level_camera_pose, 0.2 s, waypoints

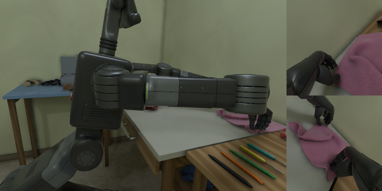R 523 321 692, 1 100 1, 81 -2 58, 0, tips 14 41 124, 20 48 124, 4 54 126, -13 47 122, -28 49 110. L 582 316 902, 37 93 0, -93 37 0, 22, tips 15 -28 125, 21 -65 125, 4 -66 125, -13 -66 122, -28 -68 110. Base. Camera 1139, 1 26 96, 100 -4 0
R631580423501600501581498558000t500500500i500500500m500500500r500500500l500500500 L646579476537593500407537500022t500500500i500500500m500500500r500500500l500500500 B500500500

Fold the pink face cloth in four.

R630581423501600501582499558000t505532484i500486493m501488494r500501500 L645580476537593500407537500031t500509501
